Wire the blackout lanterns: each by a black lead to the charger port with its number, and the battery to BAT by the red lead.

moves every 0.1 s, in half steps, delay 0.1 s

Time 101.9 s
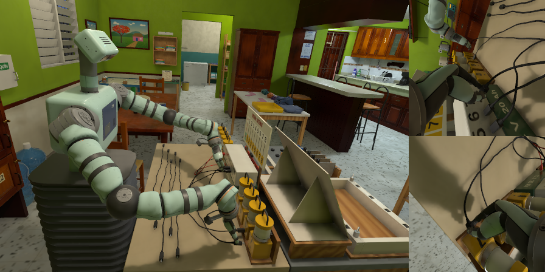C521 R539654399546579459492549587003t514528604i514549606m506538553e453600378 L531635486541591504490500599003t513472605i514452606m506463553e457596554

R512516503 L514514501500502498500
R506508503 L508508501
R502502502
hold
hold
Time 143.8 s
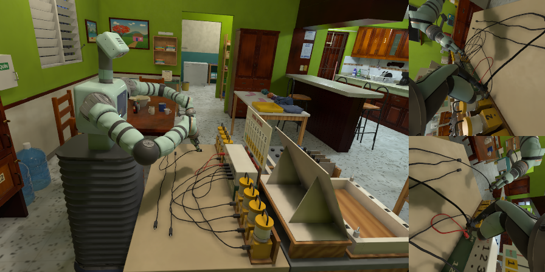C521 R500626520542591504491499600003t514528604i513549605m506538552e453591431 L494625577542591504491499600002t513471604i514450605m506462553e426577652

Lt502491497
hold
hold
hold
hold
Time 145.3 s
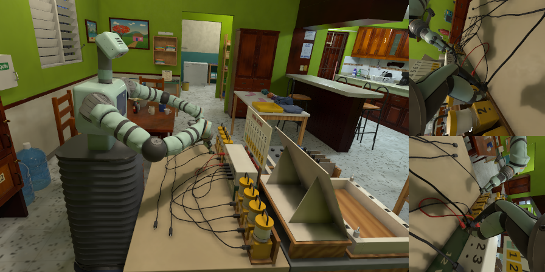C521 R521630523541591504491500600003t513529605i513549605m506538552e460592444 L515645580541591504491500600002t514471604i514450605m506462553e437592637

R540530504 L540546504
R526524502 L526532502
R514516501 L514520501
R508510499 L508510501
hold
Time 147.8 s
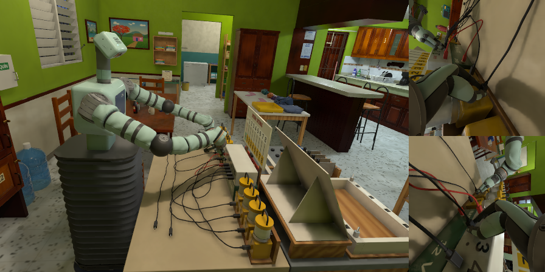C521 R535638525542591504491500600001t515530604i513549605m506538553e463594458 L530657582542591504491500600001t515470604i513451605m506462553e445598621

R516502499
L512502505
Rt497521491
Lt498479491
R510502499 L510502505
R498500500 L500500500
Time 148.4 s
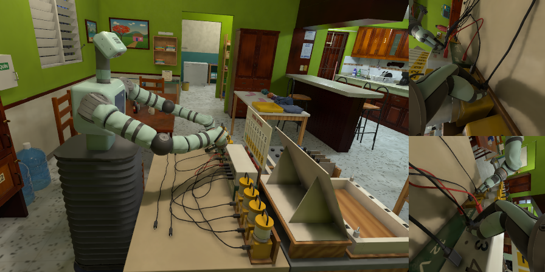C521 R535638525542591504491500600001t517530604i514549605m506538552e464594459 L530657582542591504491500600001t516470604i513451605m506462553e445598620

R488498501 L488498497
R488498503 L488498497t498478490i505524488
hold
hold
hold
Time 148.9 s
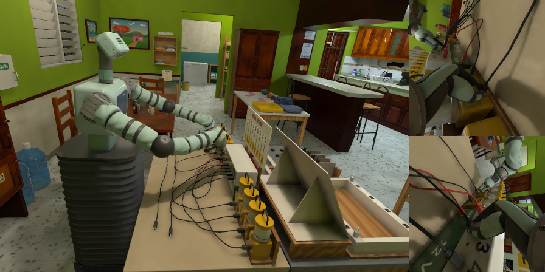C521 R534638525542591504491500600001t514529604i513549605m506538552e463594455 L529657582542591504491500600001t513470604i513451605m506462552e443598624

R496496502t499517493i503482492 Lt499483493i503518492
R498496502t500506498i501494498 L496496498t500494498i501506498
Rt500499500i499500500 Lt500501500i499500500
R496496502t500499500i496502500 Li494498500
Rt500499500i498502500 Lt501501500i498498500
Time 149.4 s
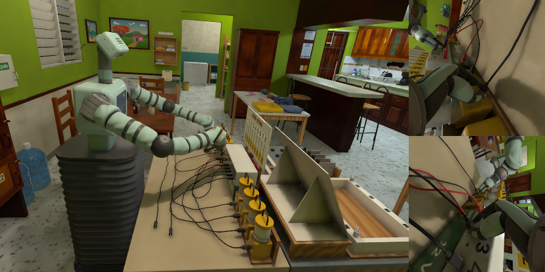C521 R534638525542591504491500600005t514527604i514550605m506538552e463594456 L529657581542591504491500600004t513472604i514449606m506462552e443598624

R496494500t500499500i499502500 L498494500t501502500i499498500
R490484497t500496500i499505500m500500501 L490484499t501506500i499495500m500500501
R479472492500504500500t499495500m500497503 L478470498500496500500t500506500i499495500m500500502
R460458474500514500500t499496500m500499506 L460450498500486500500t499504500m500501506e481466557
R444452453500522500500i500502500m499499507 L442436499500478500500m500501504
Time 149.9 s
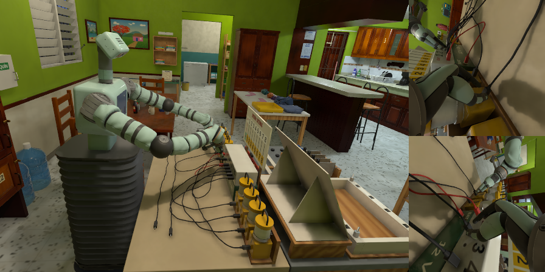C521 R530633523542591502496500600011t513522604i513555605m506536555e461592448 L525651581542590507486499599012t513478605i513444606m506463555e440594631

R436458426500534500500m499500506 L430438498500468500500m500501506
R438468406500542500500t500502500i500499500m499500505 L426450495500458502500t500498500i500502500m500500506
R441480394502546502500t500507499i500493499m500500502 L430466496498454502500t501493499i501507499m500500504
R448490391502546502500t500502500i500498500m500501502 L436480498498454500500t500498500i500502500m500500503
R452498389500546502500t501508498i501493498m500501500 L440488501500454500500
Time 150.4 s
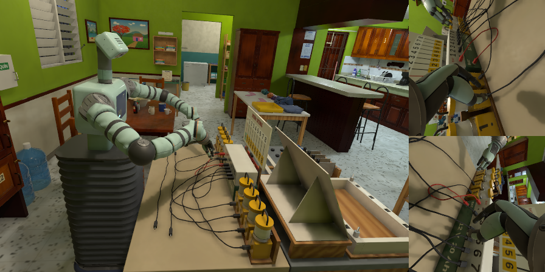C521 R514625497541590486534499594006t513526604i513552605m505536562e447586422 L506640581537590522450500587006t513474604i513447605m506464562e431586646

R452502387500548502500t500498500i500502500m500500501 L442494501500454500500
R452508387500548502500 L442498501500454500500
R452512387498546502500i499504501 L440500501500454500500
R450518389498546502500 L440502501500454500500
R450522391498546502500 L440504503500454502500
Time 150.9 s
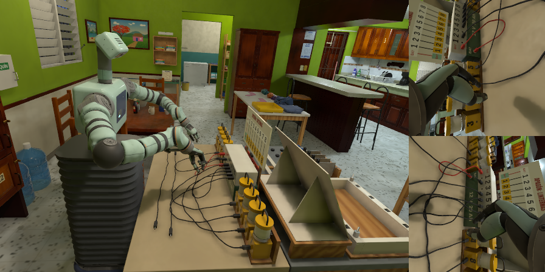C521 R501629466530591471570499571008t513524604i513554605m505536563e427579404 L490640582525591534418501557009t513476604i513446606m506464563e426594646

R450526391498546500500 L440506503502456502500
R449532393500546500500 L438510502502456500500
R447536395500546502500 L438514502502456500500
R447540397498544502500 L438516502502456502500
R451548399498542500500 L440522501502458502500
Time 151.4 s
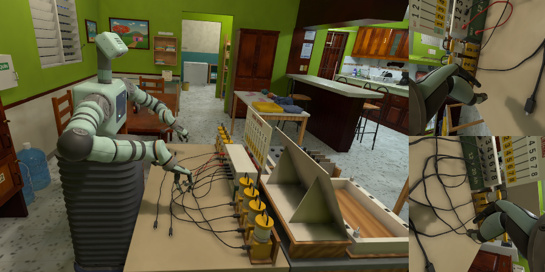C521 R486638437515591462593500536009t513524604i513554605m505536563e410568397 L473643583509591541402501519009t513476604i513446606m506464563e422608640

R454554406498540500500 L444530501502462502500
R463554422498532500500 L456536502502470502500
R475550444498524502500 L470540501502478502500
R485540467498514502500 L482534502502486500500
R493526485498506500500 L492524501500492500500
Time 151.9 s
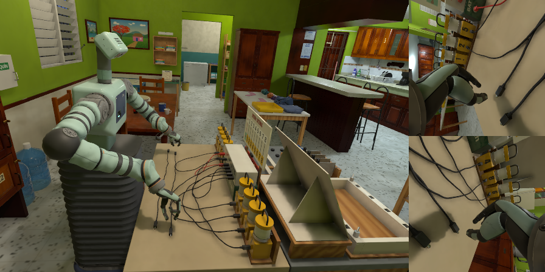C521 R478652418504591459599500511009t513524604i513554605m505536563e404571396 L462652583498591542400501493009t513476604i513446606m506464563e413622633

R496510496 L496512502
R498500500
hold
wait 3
R500494502 L500498502
hold
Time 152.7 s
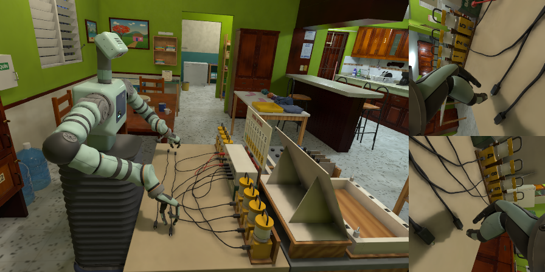C521 R478654418504591458600500510009t513524604i513554605m505536563e403572396 L462654583497591542400500492009t513476604i513446606m506464563e413622632

hold
hold
R500508504 L498508502500498500500
R499520506 L500522502500496500500e504496500
R499526506 L500528502500496500500e504496500
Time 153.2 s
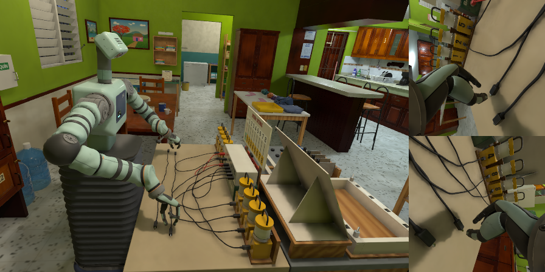C521 R478656418504591458600500510009t513524604i513554605m505536563e404575396 L462656583496591542400500491009t513476604i513446606m506464563e413622632

R499530506 L498528502500496500500e502498498
R498526504 L498526502
R498518504t500502500i500498500 L498520502t500498500i500503500
R498512502t500504500i500496500 L498512502t500496500i500506500
R498506502i500496500 L498506502
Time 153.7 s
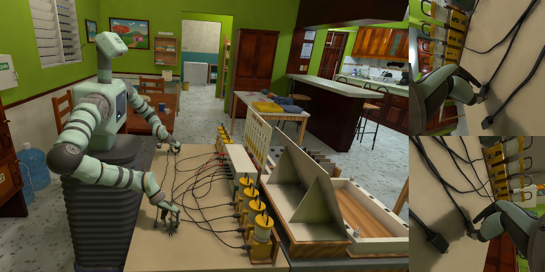C521 R479663419504591458600500510007t513525604i513553605m505536563e403583398 L462663584495590542401500489006t513475604i513448606m506464563e413621632

Ri501495500 Lt500495500i501506500
R498498502t500503500i501495500 Lt500499500i501502500
Rt500501500i500498499 Lt500496499i501506498m500500499
Rt501505499i501494498m500500498 L498500502t501492497i502510496m500500497
Rt501509497i501491496m500500497 Lt501490497i502511496
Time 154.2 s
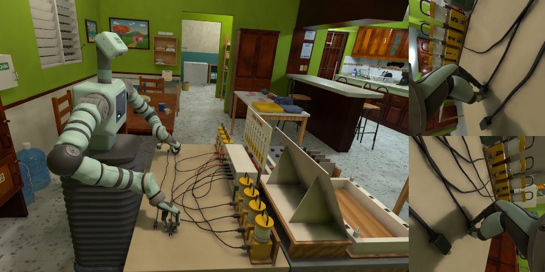C521 R479664419504591458600500510003t513527604i513550605m505536562e403583398 L462664584495591542401500489003t513473605i514451606m506464562e413621632

Lt501489496i502511496m500500497
Rt501510497i501491497m500500497 Lt501489497m500500497
Rm500500497
R498494502 L498496500t501490497m500500497
R496482502m500500497 L496482500
R490464499 L492466501500502500500
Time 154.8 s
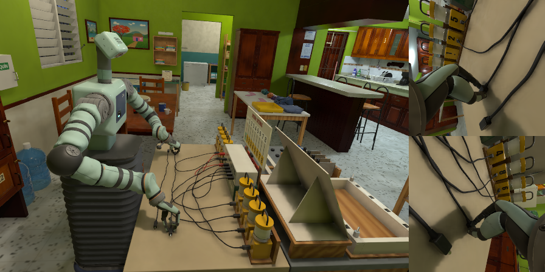C521 R478663419504591458600500510002t513528604i513549605m505537558e403582397 L462663583495591542401500489002t513472604i514452605m506464557e413622632

R468442499500494500500 L472444499502506500500m500500497e484508501
R452422502500486500500m500500498 L456424498502514502500
R460406517500474500500 L474406504504526504500
R487400535500464500500 L505400514507534507500e519478516
R523414558500458502500m500501498 L536418523509540509500t502489497m500499499e548436543
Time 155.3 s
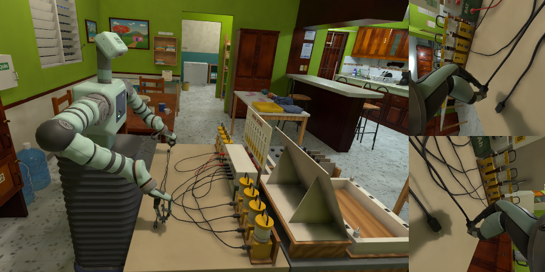C521 R471644421511591459597499524002t513528604i513549605m505537555e403551398 L457644583500590544400498504002t513472604i514452605m506464554e411621634

R553434575500456502500 L560438527507544511500e553408559
R569452583500456500500 L568454530507544511500
R572462587502456498500 L567464532507546509500
R570470593502454498500 L567474532505546507500
R565474598502454498500 L569482536505544507500
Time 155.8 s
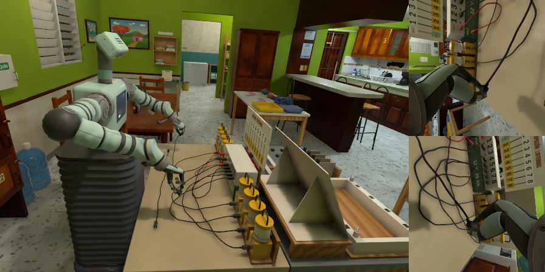C521 R487630442525591466580500561003t513528604i513549605m505538553e409562397 L474630591511587549411487543002t514472604i514451605m506463553e419600648

R563480604502456500500 L567492540505544507500
R559484608500456500500 L563500542505544507500
R552488611500456498500 L558506543505542507500
R546490613502458498500 L554510543505542507500
R540494612502458498500 L549514541505542507500
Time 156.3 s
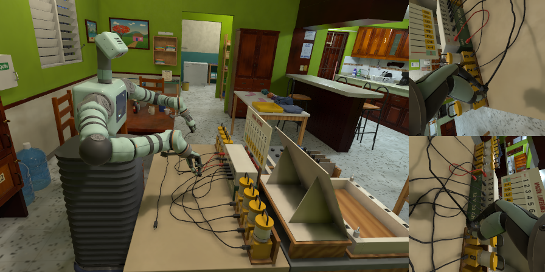C521 R504627471536591479548501588003t513528604i513549605m505538553e431580407 L492630602524585547437477574002t514472604i514451605m506463553e418592652

R538496612500458498500 L545520540505542507500
R540500612500460498500 L544528542505540507500
R542504610502460498500 L548536543505540507500
R547510605502460500500 L553548539505540507500
R554516595500462500500 L557558535505538507500
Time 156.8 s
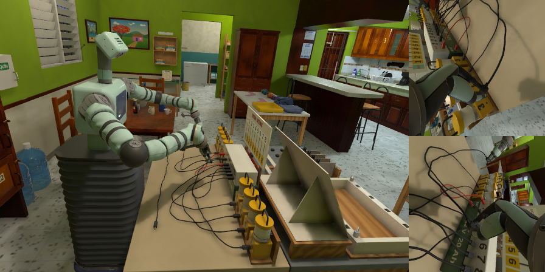C521 R516628502542591495511500599003t513528604i513549605m505538553e452588428 L506639613535585540471469591002t514472604i514451605m506463553e423593649

R554524571500472498500 L556560527506528505500
R548530545500482498500 L549556516504518502500
R536528521502490498500 L535544507504512500500
R523524508 L522528502
R514516501500500498500 L512516499
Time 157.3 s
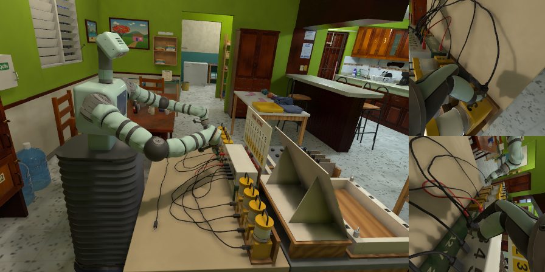C521 R529636517542591504491500600003t513528604i513549605m505538553e460593445 L520655619539586534492466594002t514472605i514451605m506463553e433598638

R508508499 L508508499
R502504500
hold
hold
R498496498
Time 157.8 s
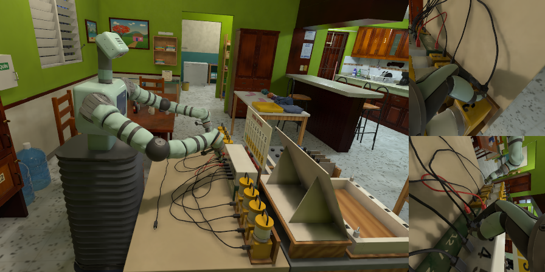C521 R531638517542591504491500600003t513528604i513549605m505538553e460594447 L522657619539585535491466594002t514472605i514451605m506463553e434599636

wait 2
R496496498
L496496498
R496498498
L498496498
hold
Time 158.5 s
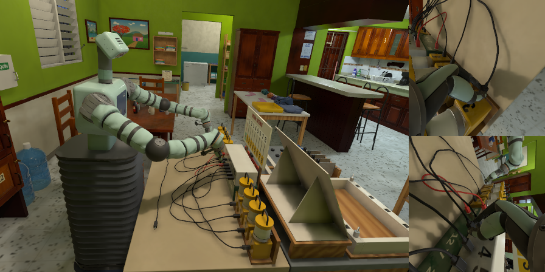C521 R531638516542591504491500600003t513528604i513549605m505538553e460594446 L521657618539585535491466594002t514472605i514451605m506463553e434599636

R498496498
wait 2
R502496502 L500496500
R506496505 L506498501
R508496505 L510498501t502489497
R510498503 L510496501
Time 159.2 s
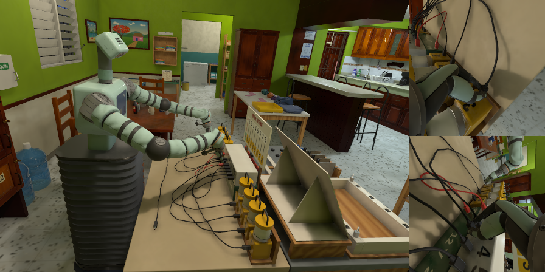C521 R532638517542591504491500600003t513528604i513549605m505538553e461594448 L523657619539585535491466594002t514472605i514451605m506463553e435599634

R508498499 L508496501
R509498495 L506496503
L504498504
hold
hold
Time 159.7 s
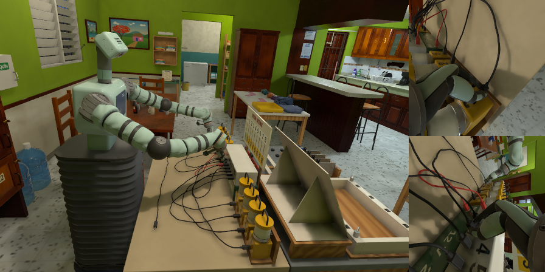C521 R534638517542591504491500600002t514528604i513549605m505538553e461594450 L524657619539585535492466594002t515472605i514451606m506463553e437598633

L502498500
Rt500514495i502487495 Lt501485494i501515494
R504500498t501521491i504479490 L504498502t502477490i503522490
R508502497t501522491i504478490 L508498503t502476489i504523489
R514502497 L512498505
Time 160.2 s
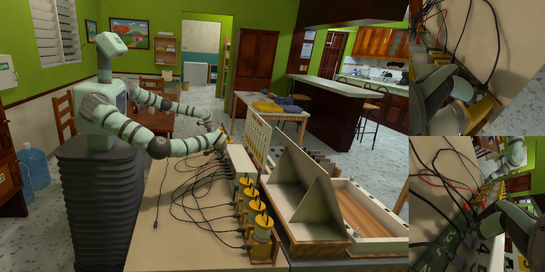C521 R534638517542591504491500600001t514529604i514549605m505538553e462594450 L525657619539585535492466594001t516470604i513451605m506463553e438598632

R518500498 L516500505t501478490
R520500498 L518500506
R518502500 L518500506
R514502499 L514502505
R512504497 Lt498479491
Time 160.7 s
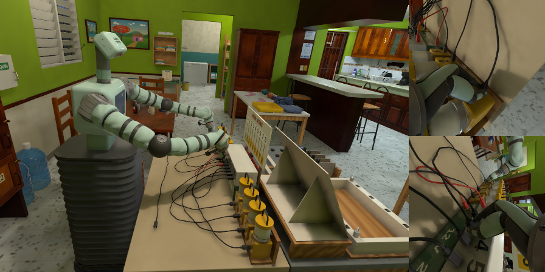C521 R536638517542591504491500600001t516530604i515550605m505538553e463593453 L527657620539585534492466594000t518470604i513451606m506463553e440597629

hold
hold
R498502500 L498500500
R488500501 L488500495
R488500501i503477488 L488500495
L490496497t498478490i505524488
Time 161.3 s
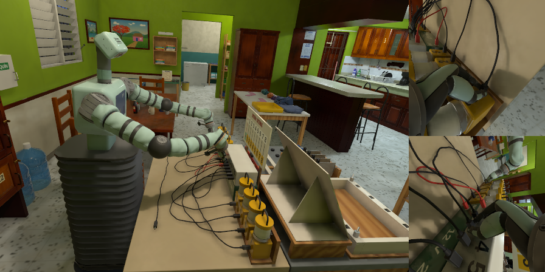C521 R535638517542591504491500600001t514530604i514549605m505538553e462594450 L526657619539585535491465593001t516471604i513452605m506463553e438598632

hold
hold
R494498499t501516494i502483493 L496496498t499483493i503519492
R496496500t500506498i500494498 Lt500494498i501507498
Rt500499500i500501500 L496496498t501500500i499500500
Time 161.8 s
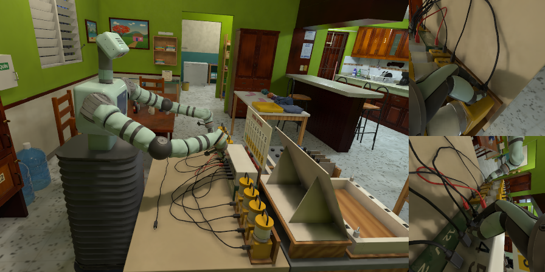C521 R535638517542591504491500600001t513529604i513549605m505538553e462594450 L526657619539585535491466593002t514471604i515452606m506463553e438598632

Rt500499500i501501500 Lt500501500i497498500
Rt501498500i501502500 Lt501501500i499498500
R496494500t501498500i501502500 L496494498t501502500i500498500
R490486497t500495500i500505500m500500501 L489484493t500505500i499494500m500500501
R479474492500504500500i499504500m500499505 L479472490500498500500t499506500m500502503
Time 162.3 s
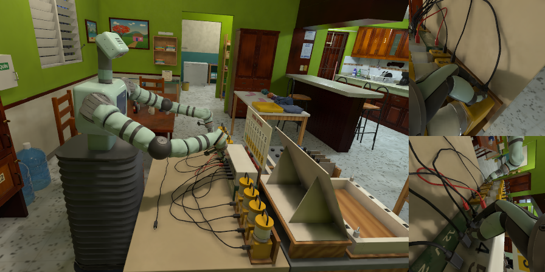C521 R535638517542591504491500600006t514526604i514552605m505538553e461593449 L525656619539585535491466594006t515474604i513449606m506463553e437598633

R462460478500512500500m500500505 L463454485498488498500t498504500i500496499m500501506
R445452463500520500500i499502500m500500505 L446438477496478496500t498501500m500500504
R431456440500532500500m500501503 L428438471495468493500m500500503
R423466421500542500500t499500500i499500500m500499505 L420448469493460491500t499498500m499500505
R424478411502548502500t500507499i500493499m500499503 L422462471491454491500t500493499i500506499m499500504
